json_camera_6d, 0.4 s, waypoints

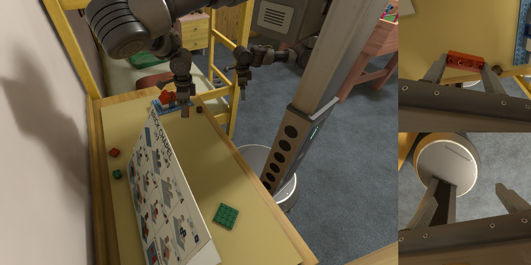R 242 -224 1107, 19 68 71, 14 -73 67, 110. L -57 -96 836, 1 69 73, -2 -72 69, 62. Base. Camera 665, -1 -69 -72
{"right": {"position": [0.242, -0.224, 1.107], "rotation": [-0.971, 0.027, 0.237, 0.142, -0.732, 0.666], "gripper": 0.110}, "left": {"position": [-0.057, -0.096, 0.836], "rotation": [-1.000, 0.022, -0.001, -0.016, -0.725, 0.689], "gripper": 0.062}, "base": [0.000, 0.000, 0.000]}

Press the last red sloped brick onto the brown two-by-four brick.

{"right": {"position": [0.242, -0.225, 1.107], "rotation": [-0.971, 0.027, 0.237, 0.143, -0.731, 0.667], "gripper": 0.110}, "left": {"position": [-0.121, -0.204, 0.941], "rotation": [-0.927, 0.281, -0.249, -0.375, -0.665, 0.646], "gripper": 0.053}, "base": [0.000, 0.000, 0.000]}
